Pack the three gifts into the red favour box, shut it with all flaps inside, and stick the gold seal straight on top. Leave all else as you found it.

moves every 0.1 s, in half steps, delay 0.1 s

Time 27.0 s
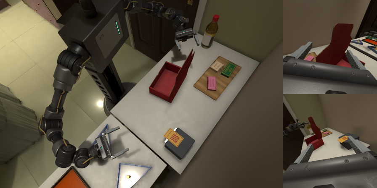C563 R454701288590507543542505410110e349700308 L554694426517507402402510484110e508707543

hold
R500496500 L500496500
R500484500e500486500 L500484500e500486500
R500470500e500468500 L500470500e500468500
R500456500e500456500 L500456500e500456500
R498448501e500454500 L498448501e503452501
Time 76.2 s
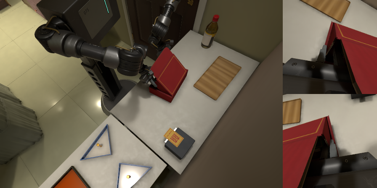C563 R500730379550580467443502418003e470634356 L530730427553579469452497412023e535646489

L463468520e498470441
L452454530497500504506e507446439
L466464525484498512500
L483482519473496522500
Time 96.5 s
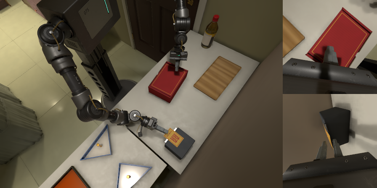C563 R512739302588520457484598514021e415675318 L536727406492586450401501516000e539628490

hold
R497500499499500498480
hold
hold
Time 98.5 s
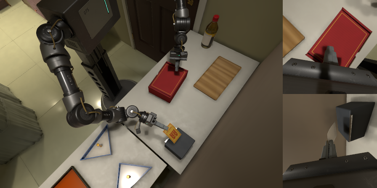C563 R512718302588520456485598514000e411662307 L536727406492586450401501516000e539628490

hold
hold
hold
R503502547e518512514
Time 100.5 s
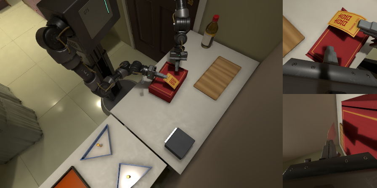C563 R518720388593515466487599508000e412708371 L536727406492586450401501516000e539628490

hold
hold
hold
R500500500
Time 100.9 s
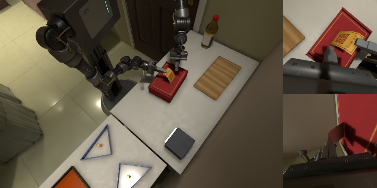C563 R519722400593513467489599508000e412709379 L536727406492586450401501516000e539628490

R504496498500498500500
R509486491500496500500
R515482484
R522490481
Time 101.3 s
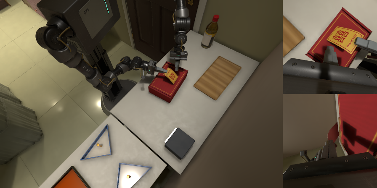C563 R519721399594513468489599508000e413708377 L536727406492586450401501516000e539628490

R521496483
R512500492
hold
hold
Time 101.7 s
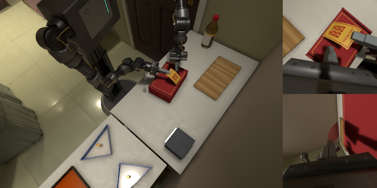C563 R523719396594513469489599508000e415707375 L536727406492586450401500516000e539628490

hold
hold
hold
R491510504
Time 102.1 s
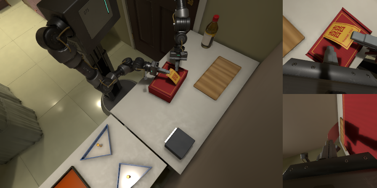C563 R523719396594513469489599508000e415707375 L536727406492586450401501516000e539628490

R483522510
R478528515
R478528515
R479528512
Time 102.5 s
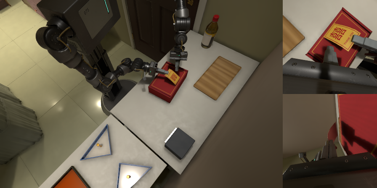C563 R521722398594513469489599508000e413708377 L536727406492586450401500516000e539628490

R483530510501500502500
R486530509
R489530510 L498500496
R487530510 L487506482
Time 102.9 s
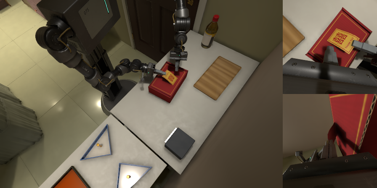C563 R517729400594514469488599508000e410710379 L536727406492586450401501516000e539628490

R488528508 L475510466
R493518503 L469514457
L470514457501500502500
L473520462
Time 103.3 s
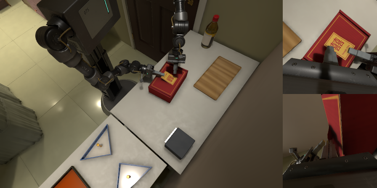C563 R515734402594514469488599508000e408710382 L533729401492586450401500516000e538631484

L479526470
L485532478
L490532485
L495528494
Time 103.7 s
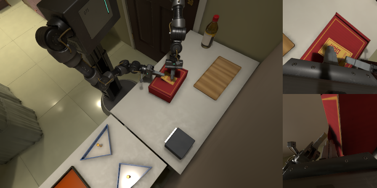C563 R515734402594514469488599508000e408710382 L528733394491587451401499516000e536635477

L496520497
L500512500
hold
hold
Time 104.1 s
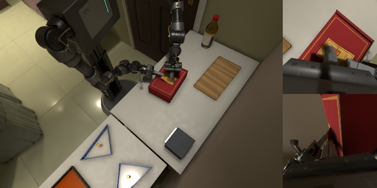C563 R515734402594514469488599508000e408710382 L527738393491586450401500516000e535638476

R502500499
hold
hold
hold
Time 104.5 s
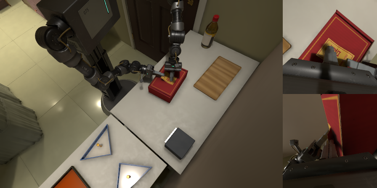C563 R515734402594514469488599508000e408710382 L527738393491586450401500516000e535639476

R500500500500500500514
hold
hold
hold
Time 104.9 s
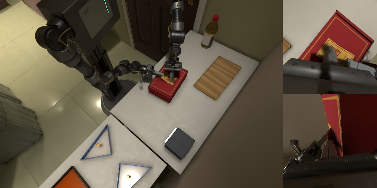C563 R515734402594514469488599508000e408710382 L527738393491586450401500516000e535639476

hold
hold
R494500505
R468498522
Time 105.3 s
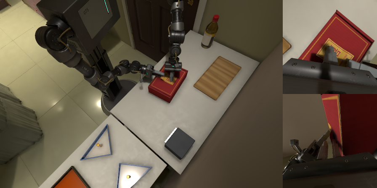C563 R515734402594514469488599508015e408710382 L527738393492586450401500516000e535639476

R446498539500502500500e454512533 L502504499
R437498545e442512545 L504496498
R446504539e443510547 L509492496
R465526523e459506539 L517492490
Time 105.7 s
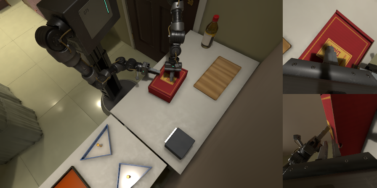C563 R506734408594514468488599508015e400712387 L527738393491587451401499516000e535638476

R486540509 L518500487
R505534497 L512508492
R515520490 L500512500
L488508508
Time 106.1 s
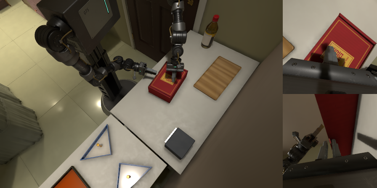C563 R502740411594514468488599508015e396713393 L530737391491587451401500516000e534638474

R504502498 L478508515
L470508521
L465508523
L465508523
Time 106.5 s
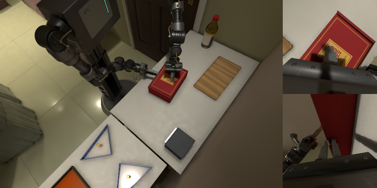C563 R503741411594514468488599508015e396713393 L528738392492586450401500516000e535639477

R503500496 L461508525
L463508524
L463508524
L463508524
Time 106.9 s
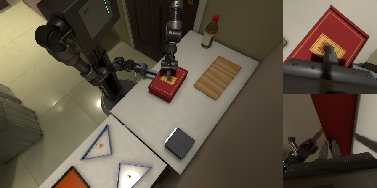C563 R503741410594514468488599508015e396713393 L521738397493586450401501516000e536639480

L464508526
L464508526
L466508523
L477506513
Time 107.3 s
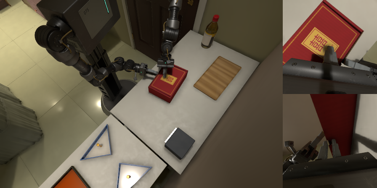C563 R503741410594514468488599508015e396713393 L515738401493586450401501516000e536640483

hold
hold
hold
R479490508500500500540 L508474516503502501540
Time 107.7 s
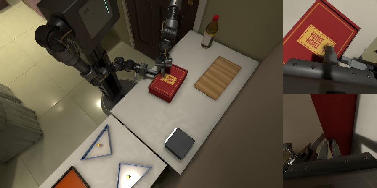C563 R503741410594514468488599508015e396713393 L512738403492586450401500516000e536640484

R455478513500500500540 L521444530503502501540e515446532
R445466502500500500540 L532428544500500500540e518436556
R449456482500500500540e450504473 L531436561500500500540e514442566
R456452468499500498537e446502470 L532444567500500500540e509448575
